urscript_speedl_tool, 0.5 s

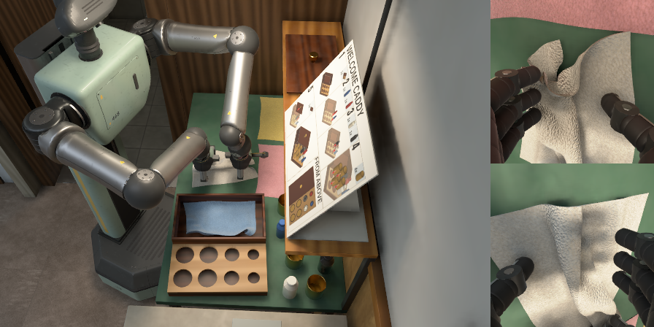R -147 1229 961, 2 92 39, 5 -39 92, 76, tips 0 -46 145, 23 47 147, 0 47 147, -23 47 147. L -17 1233 971, 2 92 38, -5 38 -92, 57, tips 0 37 145, 23 -37 146, 0 -38 147, -23 -38 147. Base. Camera 2065, 0 78 62, 100 0 0

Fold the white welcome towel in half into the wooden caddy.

speedl(in_tool([0.012, -0.017, -0.007, 0.00, 0.00, 0.00]), a=5) # right
rq_move(86) # right
set_thumb([0.000, -0.005, -0.002]) # right
set_index([0.000, 0.000, 0.000]) # right
set_middle([0.000, 0.000, 0.000]) # right
set_ring([0.000, 0.000, 0.000]) # right
speedl(in_tool([-0.010, 0.034, -0.013, 0.00, 0.00, 0.00]), a=5) # left
rq_move(122) # left
set_thumb([0.000, 0.005, 0.001]) # left
set_index([0.000, 0.000, 0.000]) # left
set_middle([0.000, 0.000, 0.000]) # left
set_ring([0.000, 0.000, 0.000]) # left
set_base([0.000, 0.000, 0.000])
